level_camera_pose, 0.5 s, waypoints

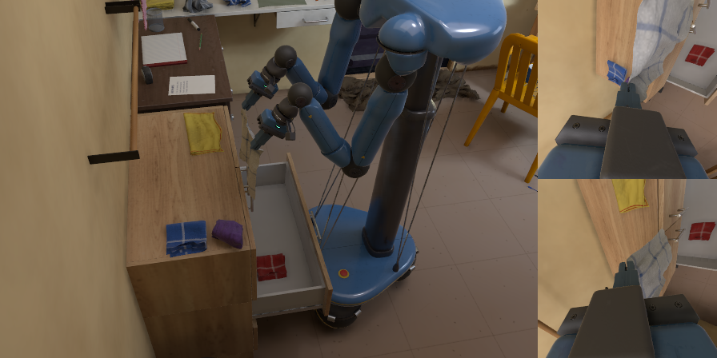R -70 1054 1423, -60 79 -13, 78 61 12, 2. L -34 1052 1212, -60 79 -9, 78 61 15, 1. Base. Camera 2124, 1 71 71, 100 -1 0
R482764606440579487578561512002 L492763553440579491578561515001 B500500500

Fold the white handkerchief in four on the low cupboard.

R483763606440579487578561512005 L492763553440579491578561515002
